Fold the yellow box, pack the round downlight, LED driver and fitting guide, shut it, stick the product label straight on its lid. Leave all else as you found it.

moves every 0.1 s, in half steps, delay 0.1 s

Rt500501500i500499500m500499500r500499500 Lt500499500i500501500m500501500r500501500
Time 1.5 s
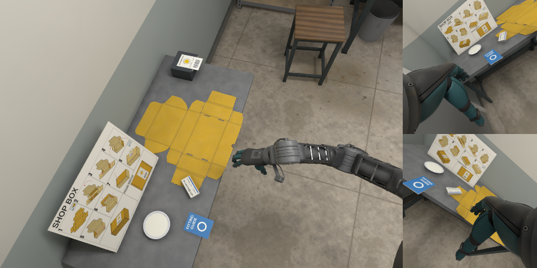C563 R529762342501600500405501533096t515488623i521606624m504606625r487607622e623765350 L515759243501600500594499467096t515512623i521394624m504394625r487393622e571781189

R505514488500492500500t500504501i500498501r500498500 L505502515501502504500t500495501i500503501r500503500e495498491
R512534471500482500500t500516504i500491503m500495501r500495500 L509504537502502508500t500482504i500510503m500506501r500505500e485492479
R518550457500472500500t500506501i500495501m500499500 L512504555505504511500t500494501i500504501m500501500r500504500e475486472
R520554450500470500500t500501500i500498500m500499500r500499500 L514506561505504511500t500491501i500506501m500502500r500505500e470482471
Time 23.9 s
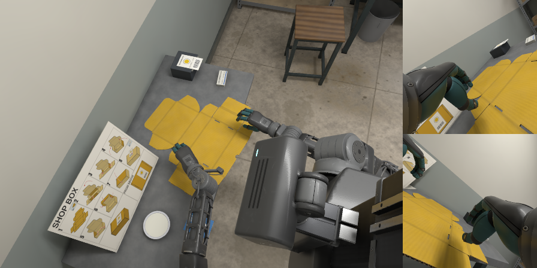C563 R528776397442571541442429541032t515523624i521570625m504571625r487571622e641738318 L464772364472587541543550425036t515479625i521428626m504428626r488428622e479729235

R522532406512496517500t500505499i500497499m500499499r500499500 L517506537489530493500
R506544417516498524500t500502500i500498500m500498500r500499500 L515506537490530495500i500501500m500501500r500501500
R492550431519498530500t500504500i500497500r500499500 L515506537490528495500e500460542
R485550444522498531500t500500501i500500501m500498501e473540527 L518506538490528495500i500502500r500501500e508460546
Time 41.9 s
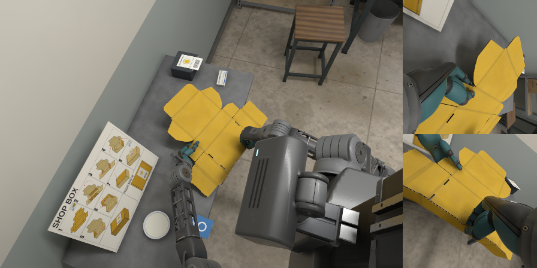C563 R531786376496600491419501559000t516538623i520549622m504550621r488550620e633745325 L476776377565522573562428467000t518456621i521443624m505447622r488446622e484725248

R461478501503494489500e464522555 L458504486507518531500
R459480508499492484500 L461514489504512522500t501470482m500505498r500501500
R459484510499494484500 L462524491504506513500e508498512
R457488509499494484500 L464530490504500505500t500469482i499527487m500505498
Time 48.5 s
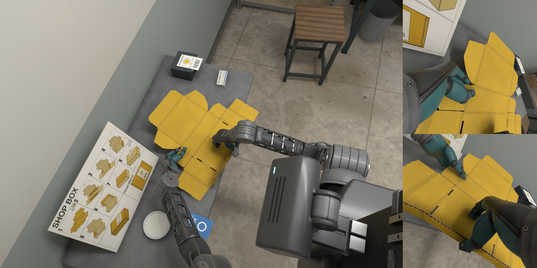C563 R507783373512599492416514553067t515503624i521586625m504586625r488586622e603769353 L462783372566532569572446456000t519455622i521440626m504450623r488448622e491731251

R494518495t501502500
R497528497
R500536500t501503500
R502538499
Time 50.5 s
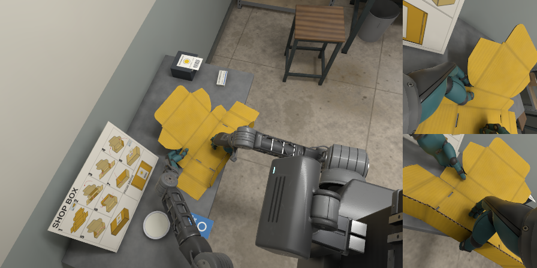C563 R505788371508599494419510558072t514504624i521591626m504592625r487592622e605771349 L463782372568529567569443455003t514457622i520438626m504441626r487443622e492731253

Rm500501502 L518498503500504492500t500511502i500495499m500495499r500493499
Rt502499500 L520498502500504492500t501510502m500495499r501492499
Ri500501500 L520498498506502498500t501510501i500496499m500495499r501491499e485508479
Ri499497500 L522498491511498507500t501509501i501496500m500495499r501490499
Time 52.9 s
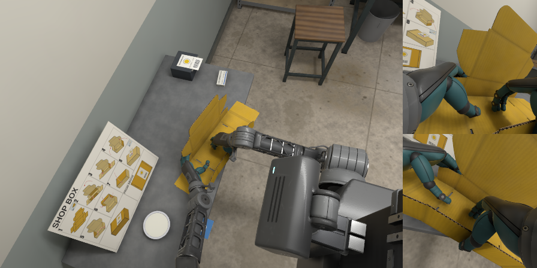C563 R505788372508599494419510558071t515504625i521589625m504591625r487586622e604771349 L478784364534551579580528447070t515495625i519410626m504411626r488407621e477725233

Rt500504500i500495500 L512516498494494527500r500502500e505500511
Rt501502500i500497500m500498501 L511524501r500502500e511524501
Rt501501500m500499501 L509530503497502505500i503501501r500502500e513530500
Rt501501500i500498500 L509534502t499500500i503501501e515532500
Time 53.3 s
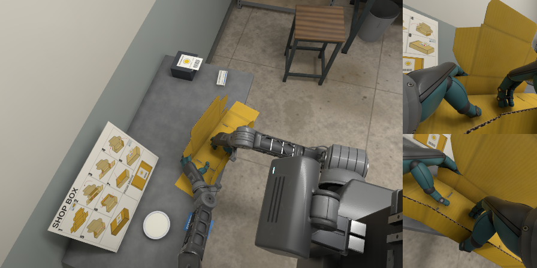C563 R505788372508599493419511558070t514503624i521588625m504590624r488584622e604771349 L477786363523557579578538450071t517496625i520409625m504411626r487409622e477724236

Rt501500500 L509534502e513526502
L504528501t492502500e512520505
Ri500499501 L506524500t488503500i500503500e509514510
Rm500500501 Lt486503500i499503500e508514506
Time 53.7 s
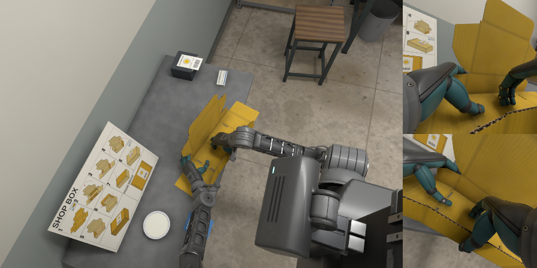C563 R505788372508599493419511558071t515502624i521588625m504589624r488584622e604771349 L477788364523558578577538449071t525495625i523408626m504411626r487410622e479727235

Lt486500500i498501500
Lt490494500i498502501m500502500r500501500
Lt491489500i498505501m500503500
Rt501500500 Lt492483499i499510501m500505499r500502500
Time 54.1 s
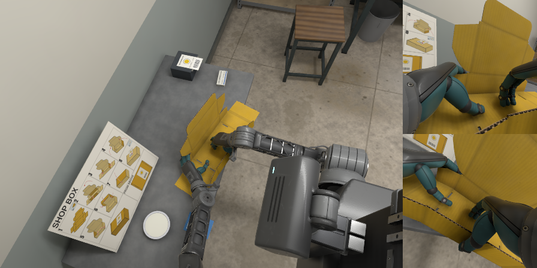C563 R505788372508599493419510558071t515502624i520588625m504589625r488584622e604771349 L477788364524558578577537449070t524494625i522406625m504412626r487410622e479727235

Lt492490499i499509500m500503499
R513490496497500497500i501500500r500501500 Lt494500500i499505501m500500499
R523450499496500501500t500501500i501499500m500498500r500504500 Lt496508500i499501500m500498500r500501500
R529422512498502515500t500510501i500496500m500497500r500499500 Lt496510501i499499501m500497501
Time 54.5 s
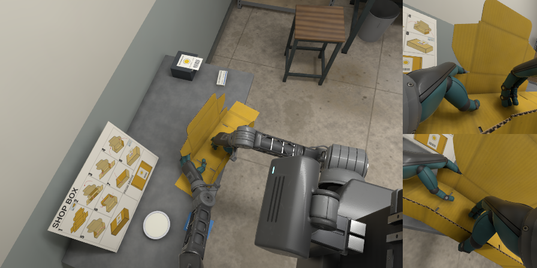C563 R506787371508599493419511558072t515502624i521588626m504589625r488584622e605771349 L476788365522558579577539450053t519480624i522409626m504415625r487412622e479728236

R531424526500504529500t500511501i500496500m500497500r500500499 L511520497t496512501i499500500
R535444533498504536500t500512500i500495500m500497500r500496500
R538454536496504537500i500496500m500497500r500497500 Lt495512500m500499500
R538466549492504536500t499508499i500494500m500495500r500495500 Lt495513500i499501500
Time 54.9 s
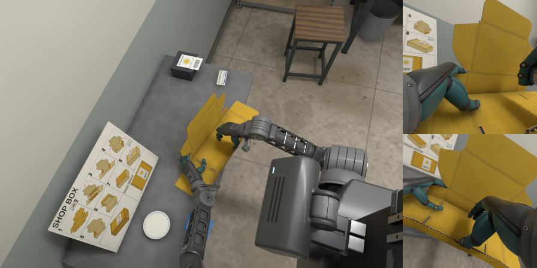C563 R510773376488599492419495559057t517512625i521583626m504585625r488583621e611770347 L476788365522558578577539449057t521481624i522407625m504412626r487412622e479727236

R534478559483504534500t499509499i500493500m500493500r500499500
R533492567476504530500t499497500i500501500m500498500
R534500571471504528500t499495500i500502500m500499500r500501500 Lt495513500
R533504574470504526500r500499500
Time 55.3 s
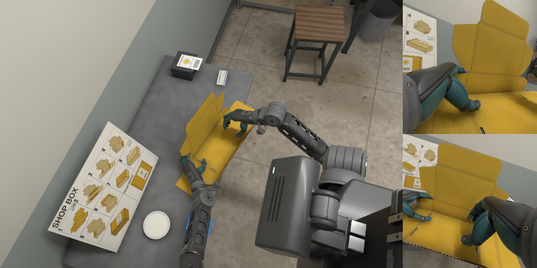C563 R516768388466592481424485563047t515517624i521579626m504580625r488581622e618770340 L476788365523558578577539449058t521482624i521406625m504411625r487412622e479727236

R532506572470502526500t500499500i500499500m500498500r500498500
R532508572470502524500t500505500i500497500m500499500
R532510570470502524500t500501500i500499500m500499500
R529516569470502526500t500507500i500496500m500498500r500498500
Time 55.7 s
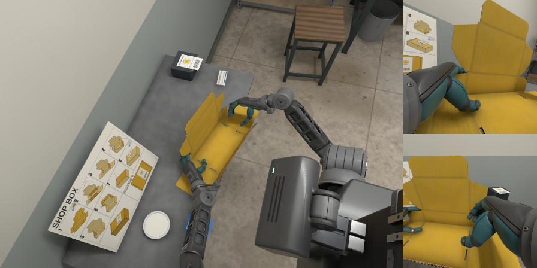C563 R521768402451579463427486567048t515516624i521578626m504579625r488580622e618770341 L476788365522558578577539449059t521482624i521406625m504411625r487412622e479728236

R526524565470502526500t500501500i500498500m500499500r500499500
R525534561468502524500t500506499i500496499m500498499r500497500
R522540558468502524500t501500500i500498500m500499500r500499500
R516544554470502524500t500504500i500497500r500497500
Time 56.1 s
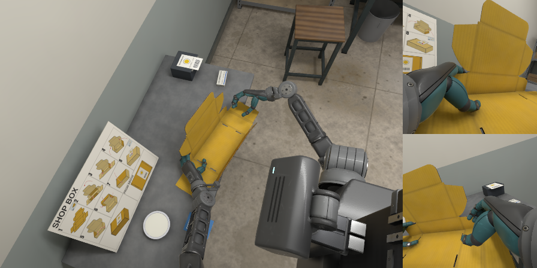C563 R525772415438559448430488571041t515520624i521575625m504577625r488578622e613770345 L476788365522558578577539450059t521482624i521406625m504411625r487412622e479728236

R509546550470504524500t500499500i500500501r500499500
R484546538470502524500t500503500i500498500m500499500r500498500
R454546527470502524500t500498500i500501500m500497500
R452534513478502517500
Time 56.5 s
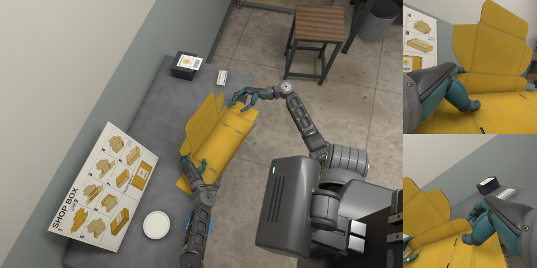C563 R523780424429535439433492574039t515521624i521573626m504577625r488576622e604770351 L476788365522558578577539450059t521482624i521406625m504411625r487412622e479728236

R473518502
hold
hold
R506502498
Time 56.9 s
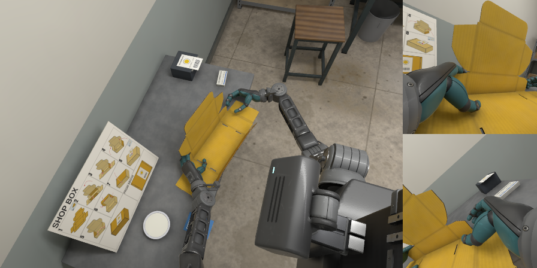C563 R518782425426526438434493575040t515520624i521574626m504574625r488575622e597770353 L476788365522558578577538450060t521483624i521406625m504411625r487412622e479728236

hold
hold
R508502498
R510504497
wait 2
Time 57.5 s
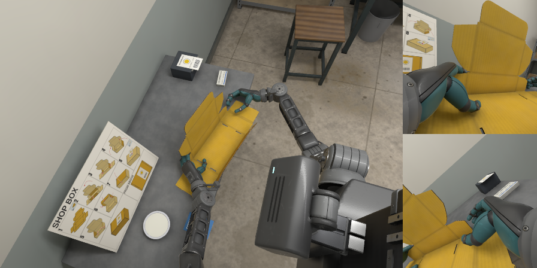C563 R518783425426527438434493575040t515520624i521574626m504574625r488575622e598771352 L476788365523558578577538449060t521483624i521406625m504411625r487412622e479728236

hold
R495502506500498500500
R486502508
R472500490500498500500
